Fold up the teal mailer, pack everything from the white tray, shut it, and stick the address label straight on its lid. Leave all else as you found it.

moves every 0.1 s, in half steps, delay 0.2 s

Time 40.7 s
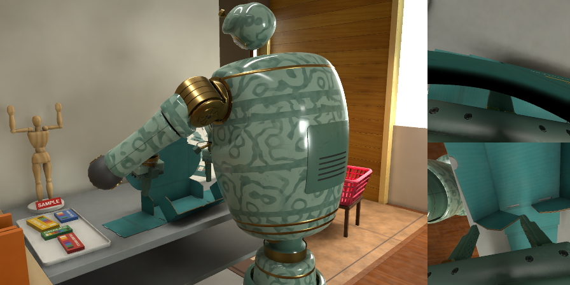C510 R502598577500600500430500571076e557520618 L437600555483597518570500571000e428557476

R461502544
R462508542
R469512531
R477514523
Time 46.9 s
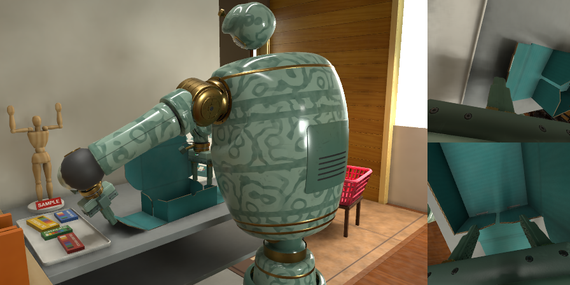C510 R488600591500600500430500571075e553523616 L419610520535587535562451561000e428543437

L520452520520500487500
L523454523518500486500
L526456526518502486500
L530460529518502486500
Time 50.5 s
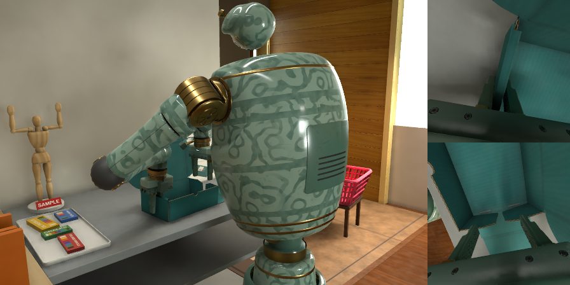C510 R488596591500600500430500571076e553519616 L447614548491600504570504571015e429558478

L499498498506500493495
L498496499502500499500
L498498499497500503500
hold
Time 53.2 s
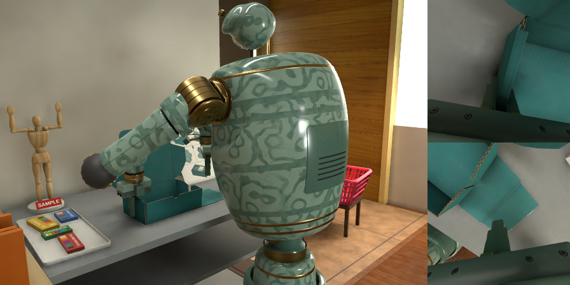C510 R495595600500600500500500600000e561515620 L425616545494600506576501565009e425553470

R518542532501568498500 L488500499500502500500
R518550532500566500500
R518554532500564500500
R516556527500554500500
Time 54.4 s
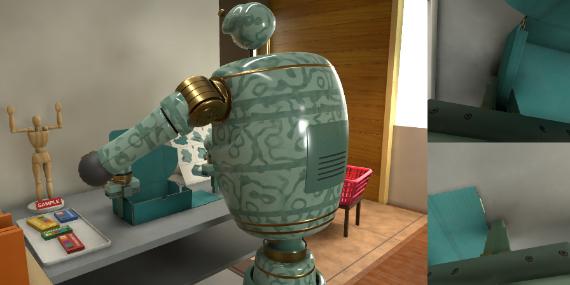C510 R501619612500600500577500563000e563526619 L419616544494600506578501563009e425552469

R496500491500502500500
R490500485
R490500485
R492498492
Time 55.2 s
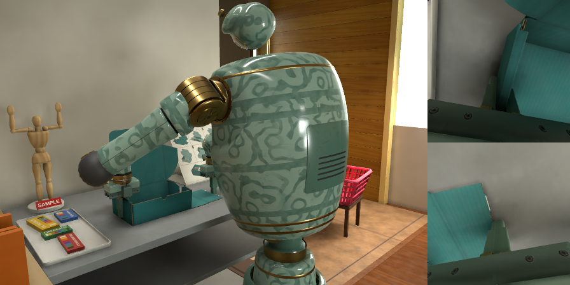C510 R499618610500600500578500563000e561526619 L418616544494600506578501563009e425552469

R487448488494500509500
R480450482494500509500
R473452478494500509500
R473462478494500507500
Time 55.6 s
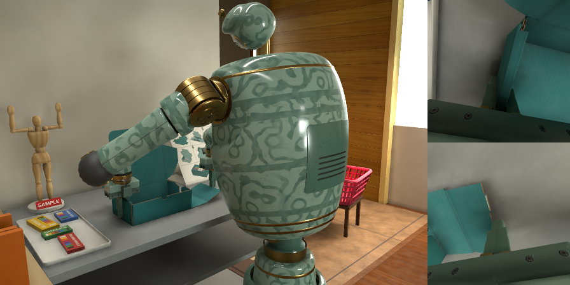C510 R497608608495600496578506562000e564521620 L418616544494600506578501563009e425552469

R493490494494500507500
R519522513
R534538526497500505500
R533540525497500505500e536520505
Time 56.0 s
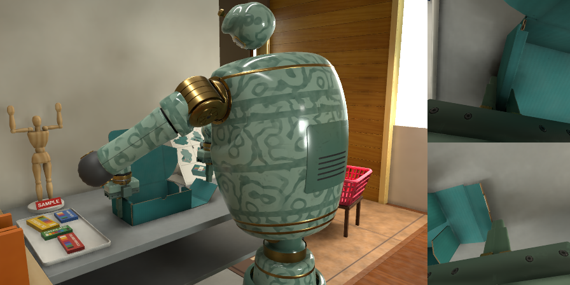C510 R495605606491599493578511562000e565519621 L418616544494600506578501563009e425552469

R519548515497502503500
R505554503497502503500
R499536498
hold
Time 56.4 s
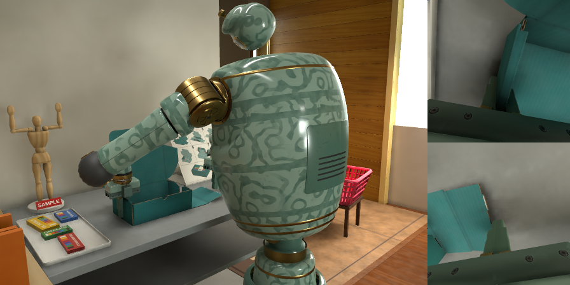C510 R500616610488599490578515561000e570527621 L419616544494600507578500563009e425552469

hold
hold
R497500495496500507500
R492498492490500514500
R488486491484500521500
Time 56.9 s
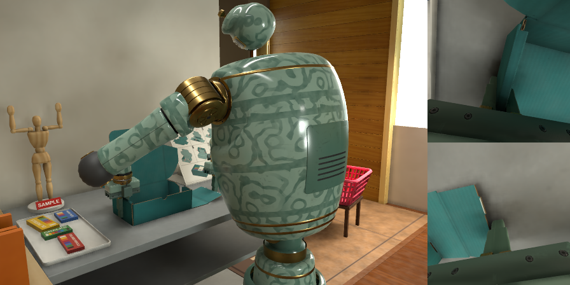C510 R500618610487599490577516561000e571528621 L419616544494600507578501563009e425552469

R486472490481500526500
R483466485478500529500
R479466484477500531500
R481460485482498530500
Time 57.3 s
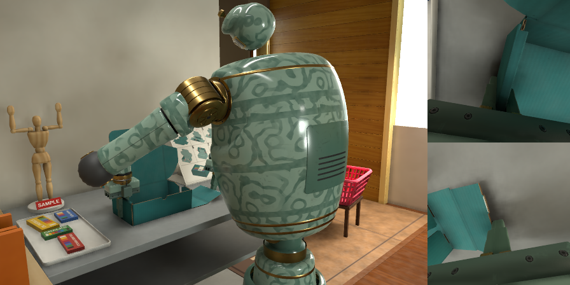C510 R498614608472593477573536558000e580531621 L418616544494600506578501563009e425552469

R483452485486498529500
R481448485489500526500
R478450482489500524500
R474454481488500522500
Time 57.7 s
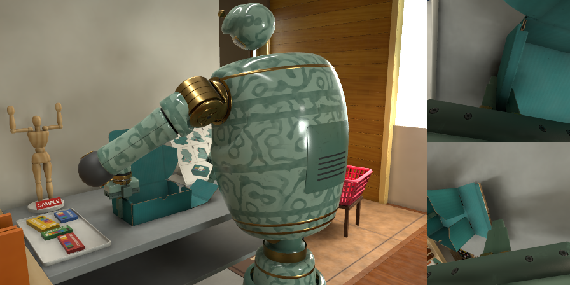C510 R494605605453581466563558552000e588533621 L418616544494600507578500563009e425552469

R473456478489498520500
R469460475489498520500
R465470470490498520540e493512496 L501500498500500500500
R455498461494500513540
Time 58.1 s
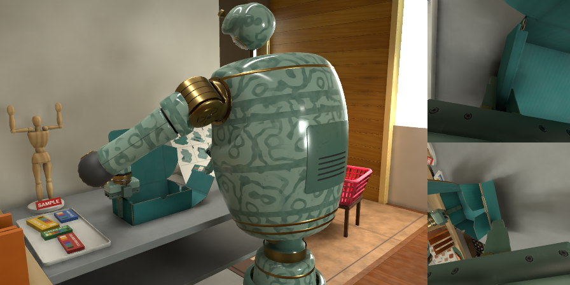C510 R488595601442570459552571547000e589535620 L419616544494600507578500563009e425552469

R446526453498500506540
R440534447501500502530
R436528446502500501508
R434520445
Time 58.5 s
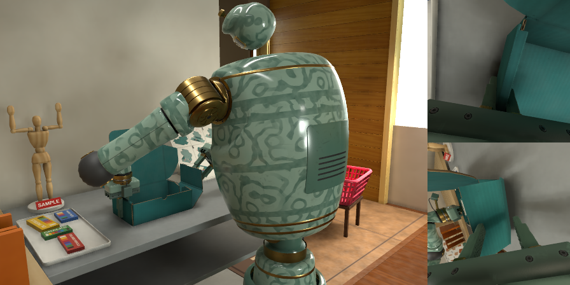C510 R478596592436564456546577545066e581539618 L419616544494600507578501563009e425552469

R437514450501500498500
R459506468
R487504488503500497500
R495508495513502483500e459454508
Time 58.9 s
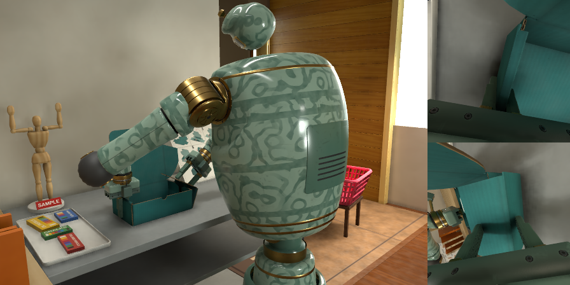C510 R465600581436563456546577545060e567542615 L419616544494600507578500563009e425552469

R492512492526504466500e426422505
R491512494532504459500e411418493 L500500500
R495514497534504457500
R497518497534504457500
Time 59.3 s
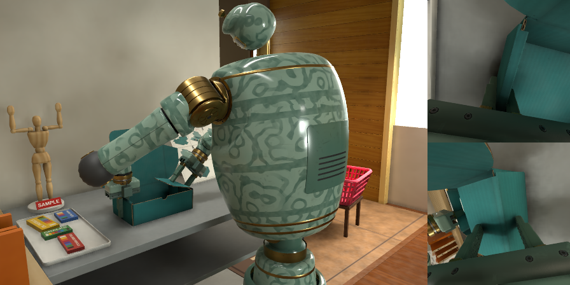C510 R463601579447578466558562553060e555529615 L419616544494600507578500563009e425552469

R495522497532504457500
R497526497532504457500
R500532500534504457490
R511546507534504457500
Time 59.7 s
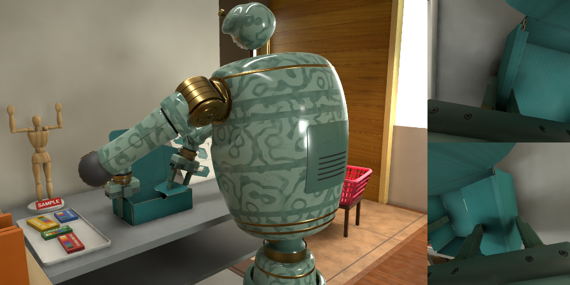C510 R462605579473596488573528562060e536520606 L419616544494600506578501563009e425552469

R519554513529504460500
R518538511519504474500e468534456
R509514505509502490489e493522486
R506502502
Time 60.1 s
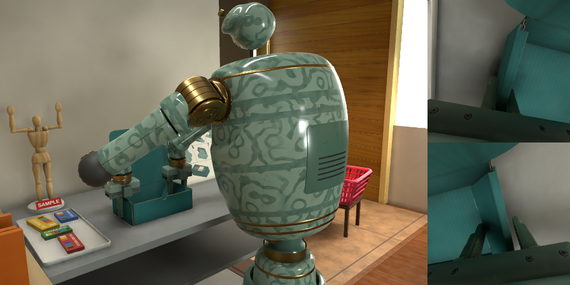C510 R464614581501599511578492562050e524524592 L419616544494600507578500563009e425552469

R504498501500498500461
R502498501
R501498498
hold
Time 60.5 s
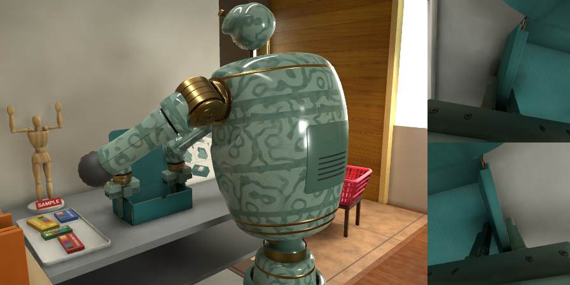C510 R465615582502599513578490561021e525525593 L418616544494600507578501563009e425552469

R501500496
R502502499501502496500
R504502499500502500500
R506502500498502501500
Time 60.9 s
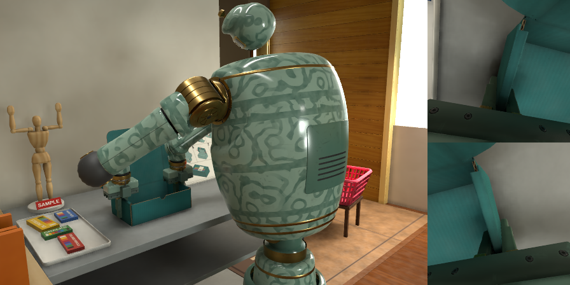C510 R465614582499599511578494562010e527524596 L418616544495600507578500563009e425552468

R504500501497500503500
R502500501494500507500
R502498501492500508500
R502496501495500505500
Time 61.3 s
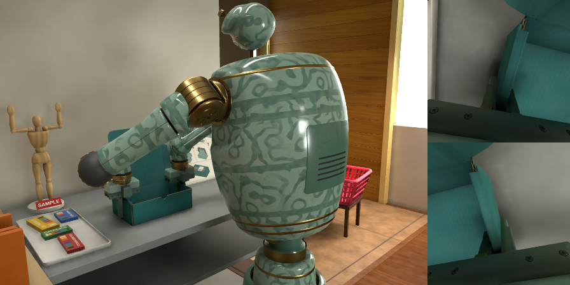C510 R466614583496600508578498562009e529525598 L419616544495600507578500563009e425552469

R500496500499500502500
hold
R500496500
hold
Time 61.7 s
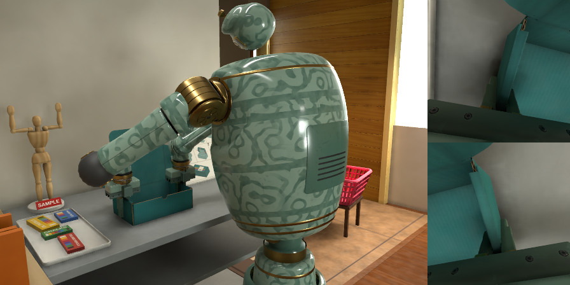C510 R466615583495600508578499563009e529525598 L419616544495600507578500563009e425552469

hold
R500504500498500501506
R500512500
R502518501
R502520499
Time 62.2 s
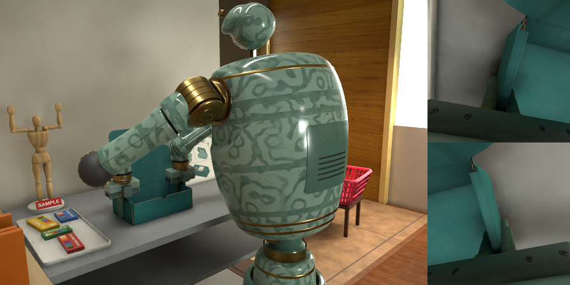C510 R466615583495600507578500563009e529525598 L419616544494600506578501563009e425552469

R502514499
R502504499500502500515 L500500500501500498515
hold
R502496501
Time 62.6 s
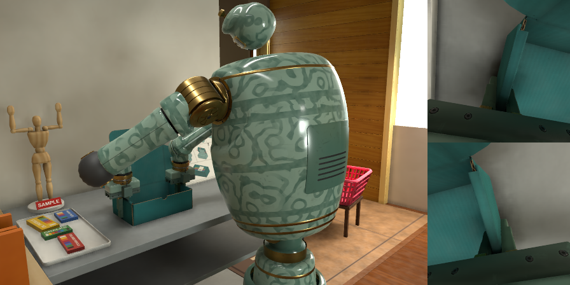C510 R466616583495600507578499563024e529526598 L419616544494600506578500563025e425552469

hold
R502492501498500499500 L500490500
R501460498496500499500 L500458500498500499500
R501422498497500497500 L498422501497502497500
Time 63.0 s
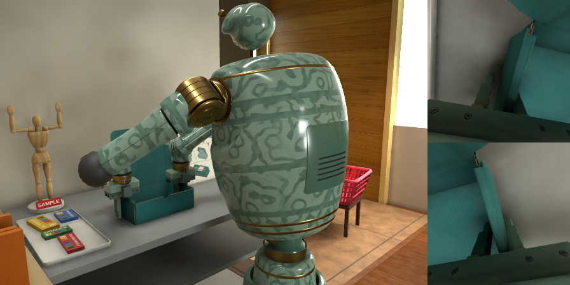C510 R466616583495600507578500562025e529525599 L419615544495600507578500563024e425552469

R504402501495500497500 L498402501495502497500
R501408498495500497500 L501408502493502496500
R488444491497500497500 L513444512
R477486479 L524484519
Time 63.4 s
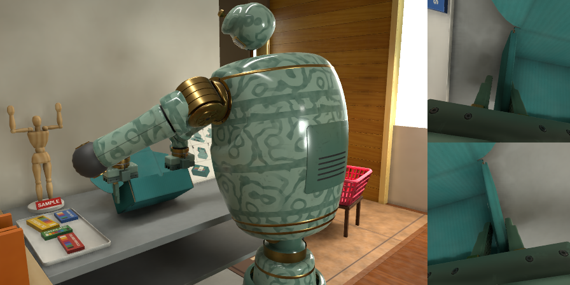C510 R466598582496600503578501562025e531514602 L418598545497600504578500562024e420544471

R480508482 L521508514
R487512486 L516518509
R489514487 L517526507
R487518488 L514532508
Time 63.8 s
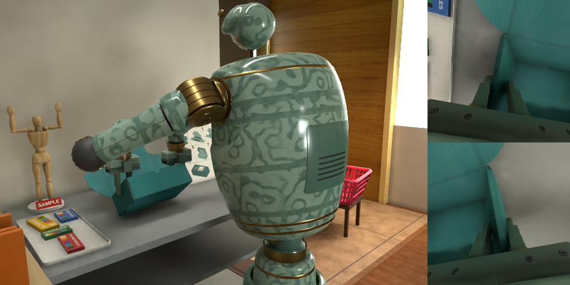C510 R464598581499600504578498562029e529515599 L420596547496600503578502563028e420543473

R487518488 L514534508
R489516489 L517534507501502496506
R490514489 L517526507
hold
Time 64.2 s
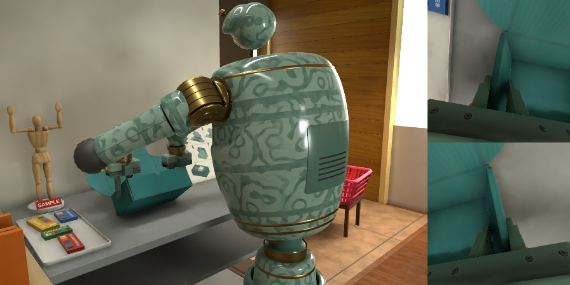C510 R464601581498600504578499563029e529517599 L420600547495600503577502563028e421545473

hold
L516516510500504494500
hold
hold
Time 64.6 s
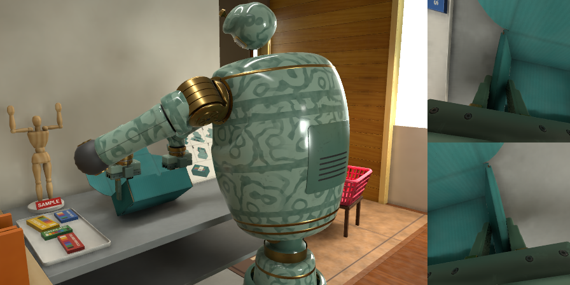C510 R464601581498600504578499563028e529518599 L420600546495600503577502563028e421546473

R491508494498500501490 L511512507500502494490
R497506497 L505510503
R501504496498502501490e500494500 L506506502501502496490e505510497
R504502499498502499490 L502504499501504496490
R506500500498502499492 L503502497501504496492
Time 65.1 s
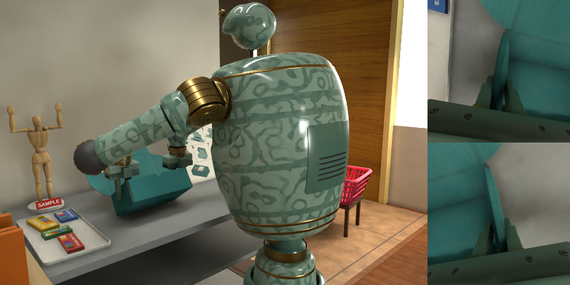C510 R465601581498600504578499563018e530517600 L419600546496600502577502563016e421546472

R508500502499502502493 L499500496501502498493
R506504502510502509495 L499504496509502506494
R504510501519502515495 L499508496519502515494
R502512501524502519500 L499510496524502519495
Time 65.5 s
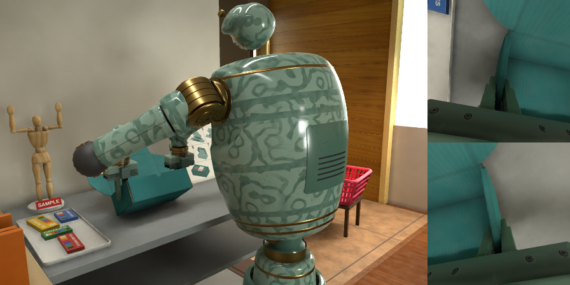C510 R466602582497600504578500562009e531515601 L418600545497600505578500563010e422546469

R504514501526502519500 L499510498526502519495
R503516503526502519500 L498512499526502519500
R501520502525502521500 L498514499526502519500
R501522502525500521500 L496516499526502519500
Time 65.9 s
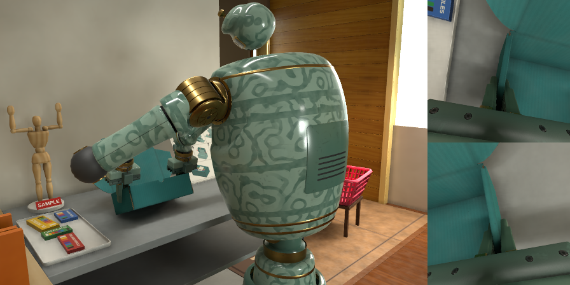C510 R467604581484596521578500562009e529513600 L418603545483596521578500563009e424549460

R501522502526500519500e490524489 L496518501526500519500
R501522504526500519500e498542493 L495520503526500519500
R498522506524500519500e503550495 L495520503524500517500
R501516502515500512500e503536497 L496512501516500510500
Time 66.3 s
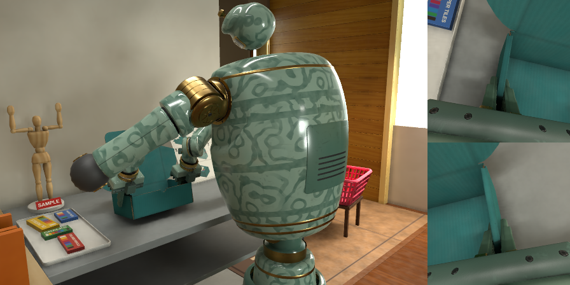C510 R466609582470587538578500562009e528518598 L418607546469587538578500563009e427552452

R502506501 L496506499505500503500
hold
hold
R501506502501500502506 L496510499502500501506
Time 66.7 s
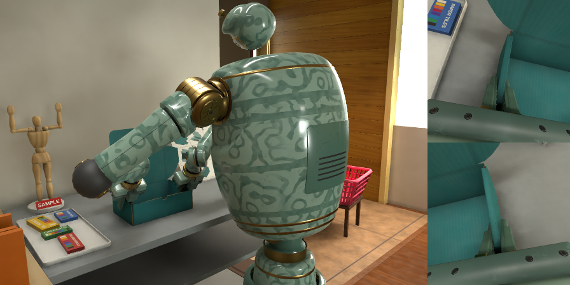C510 R466611582464582546578500562009e528522597 L417608546464581546578500562009e428553450

R499510502e509522505 L496516499
R499514504e513530506 L496522501
R499518504e512530503 L496528501
R498522506e512530503 L494532500499500498500
